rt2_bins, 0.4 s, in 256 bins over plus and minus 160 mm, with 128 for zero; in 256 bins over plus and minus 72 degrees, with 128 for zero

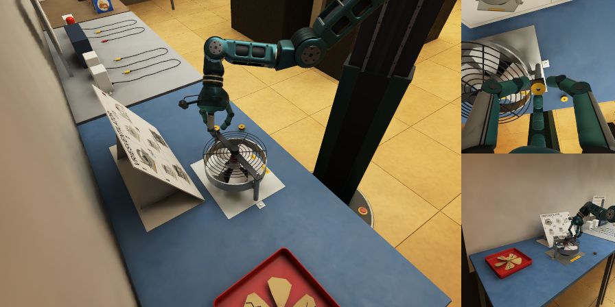R 414 -385 132, 0 -1 -100, -93 -36 0, 33, tips 0 -26 152, 21 12 153, -21 12 152. Base. Camera 958 26 717, -58 -38 -72, -52 86 -4

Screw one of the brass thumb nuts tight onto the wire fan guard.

0 128 128 129 128 128 181 242 128 133 129 124 126 128 133 125 128 128 128 128
